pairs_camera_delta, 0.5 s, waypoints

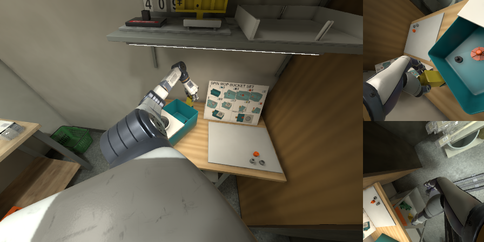R 378 540 244, -11 -43 90, 39 81 43, 96, tips 15 -12 123, 21 106 124, 4 106 125, -13 107 122, -28 104 102. L 69 -167 876, 10 40 91, -73 -59 34, 35, tips 15 -21 124, 24 -71 125, 6 -71 125, -10 -43 56, -22 -42 51. Base. Head 62 49. Camera 752, 0 -65 -76

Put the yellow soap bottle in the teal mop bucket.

R: position x=+0 y=+0 z=+0 | L: position x=+2 y=+5 z=+6 rotation rx=+0.0 ry=+1.6 rz=-1.4 grip=-15 thumb thumb_x=+1 thumb_y=-21 thumb_z=-5 index index_x=-1 index_y=+10 index_z=-3 middle middle_x=+0 middle_y=+11 middle_z=-4 ring ring_x=+0 ring_y=+0 ring_z=+0 little little_x=+1 little_y=+1 little_z=+1 | base forward=+0 left=+0 turn_left=+0.0 | head pan=-0.1 tilt=+0.0
